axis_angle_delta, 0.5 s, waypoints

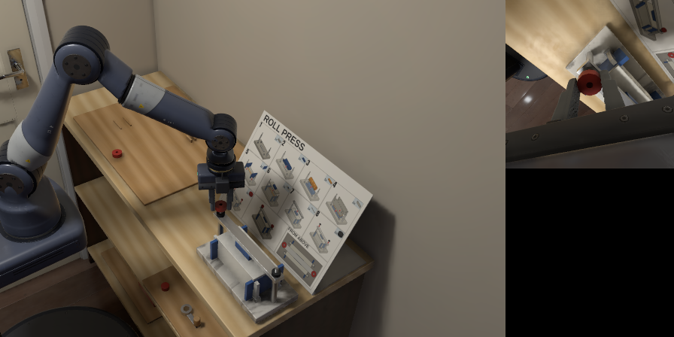R 440 -299 159, 0 0 -100, 86 -51 0, 30. Base. Camera -165 -1126 1122, 50 59 -63, 78 -62 4

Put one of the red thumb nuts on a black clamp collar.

position: 0.0 0.0 -0.5; gripper: 0.0
